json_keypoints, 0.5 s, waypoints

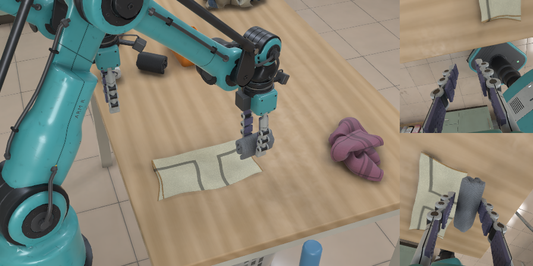R 524 -392 118, 0 -1 -100, -58 -81 1, 44. L 455 -55 180, 0 0 -100, -70 -72 0, 34. Camera -363 -686 937, 68 33 -65, 43 -90 -1
{"right": {"points": [524.2, -391.4, 238.1, 542.6, -366.1, 117.9, 505.4, -418.3, 118.3]}, "left": {"points": [455.3, -54.6, 300.4, 436.2, -74.4, 180.5, 474.0, -35.3, 180.4]}}

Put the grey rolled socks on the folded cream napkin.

{"right": {"points": [508.8, -288.3, 177.7, 525.5, -264.3, 57.7, 491.5, -312.2, 57.8]}}
